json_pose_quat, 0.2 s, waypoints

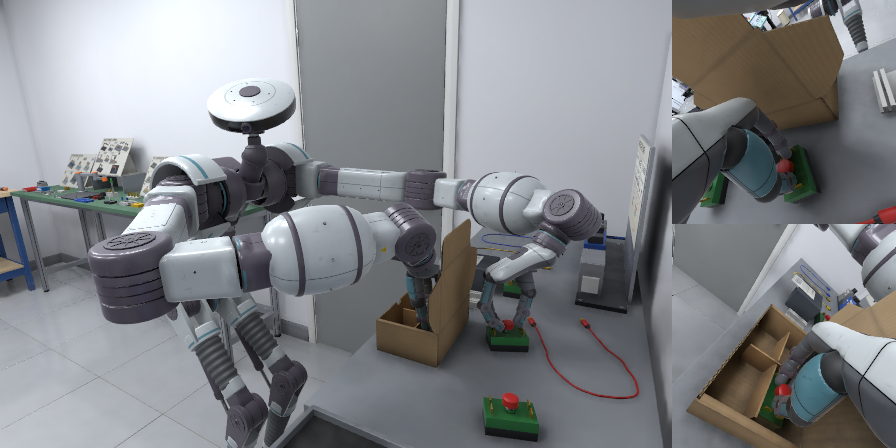R 712 -95 969, 12 -1 -99, 0 100 -1, 14, tips 21 37 153, 30 72 155, 6 72 155. L 851 -9 963, 7 -12 -99, 85 53 -1, 22, tips 21 -37 153, 30 -78 154, 6 -80 155. Base. Camera 997 -856 1403, -54 80 -26, 83 55 -5
{"right": {"position": [0.712, -0.095, 0.969], "rotation": [0.058, 0.000, 0.998, -0.004], "gripper": 0.014, "thumb": [0.021, 0.037, 0.153], "index": [0.030, 0.072, 0.155], "middle": [0.006, 0.072, 0.155]}, "left": {"position": [0.851, -0.009, 0.963], "rotation": [0.059, 0.481, 0.874, -0.036], "gripper": 0.022, "thumb": [0.021, -0.037, 0.153], "index": [0.030, -0.078, 0.154], "middle": [0.006, -0.080, 0.155]}, "base": [0.000, 0.000, 0.000]}

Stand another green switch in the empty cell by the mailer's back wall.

{"right": {"position": [0.712, -0.095, 0.964], "gripper": 0.000, "thumb": [0.023, 0.053, 0.149], "index": [0.030, 0.061, 0.151], "middle": [0.007, 0.066, 0.152]}, "left": {"position": [0.851, -0.009, 0.960], "rotation": [0.058, 0.481, 0.874, -0.036], "gripper": 0.024, "thumb": [0.021, -0.036, 0.153], "index": [0.030, -0.081, 0.154]}}
